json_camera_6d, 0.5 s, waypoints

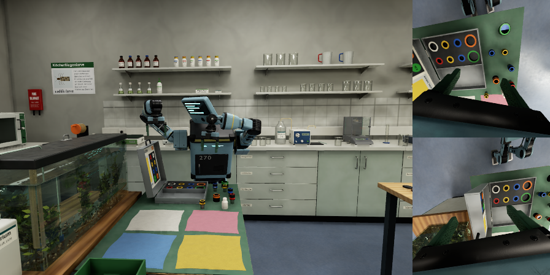R -349 -24 1862, 1 99 12, 100 -2 4, 110. L 20 84 1775, -7 100 7, 91 9 -41, 91. Base. Camera 579, -1 -99 -12
{"right": {"position": [-0.349, -0.024, 1.862], "rotation": [-0.043, -0.118, 0.992, 0.999, -0.015, 0.041], "gripper": 0.110}, "left": {"position": [0.020, 0.084, 1.775], "rotation": [0.419, -0.035, 0.907, 0.905, 0.091, -0.414], "gripper": 0.091}, "base": [0.000, 0.000, 0.000]}

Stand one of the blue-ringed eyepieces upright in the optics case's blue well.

{"right": {"position": [-0.349, -0.024, 1.862], "rotation": [-0.042, -0.118, 0.992, 0.999, -0.015, 0.041], "gripper": 0.110}, "left": {"position": [0.034, 0.121, 1.777], "rotation": [0.683, 0.038, 0.730, 0.720, 0.136, -0.681], "gripper": 0.084}, "base": [0.000, 0.000, 0.000]}
